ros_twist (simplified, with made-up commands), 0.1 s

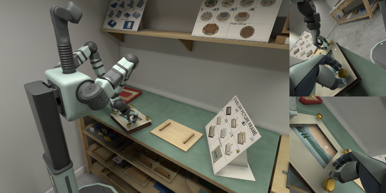R 370 -101 927, 0 0 -100, 100 -8 0, 14, tips 13 26 105, 20 53 105, 5 53 105, -8 34 55. L 367 107 927, -1 0 -100, 0 100 0, 32, tips 13 -17 104, 20 -62 105, 5 -62 105, -9 -33 55. Base. Camera -276 -909 1617, 62 65 -43, 72 -69 -1

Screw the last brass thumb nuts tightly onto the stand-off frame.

right_twist: {linear: {x: 0.000, y: 0.000, z: 0.000}, angular: {x: 0.00, y: 0.00, z: 0.00}}
right_gripper: {position: 0.015}
right_thumb: {thumb_x: 0.000, thumb_y: 0.000, thumb_z: 0.000}
right_index: {index_x: 0.000, index_y: 0.000, index_z: 0.000}
right_middle: {middle_x: 0.000, middle_y: 0.000, middle_z: 0.000}
right_ring: {ring_x: 0.000, ring_y: 0.000, ring_z: 0.000}
left_twist: {linear: {x: -0.015, y: 0.007, z: 0.000}, angular: {x: 0.00, y: 0.00, z: 0.00}}
left_gripper: {position: 0.023}
left_thumb: {thumb_x: 0.001, thumb_y: -0.023, thumb_z: 0.000}
left_index: {index_x: 0.000, index_y: 0.020, index_z: 0.000}
left_middle: {middle_x: 0.000, middle_y: 0.022, middle_z: 0.000}
left_ring: {ring_x: 0.000, ring_y: 0.000, ring_z: 0.000}
cmd_vel: {linear: {x: 0.000, y: 0.000}, angular: {z: 0.00}}
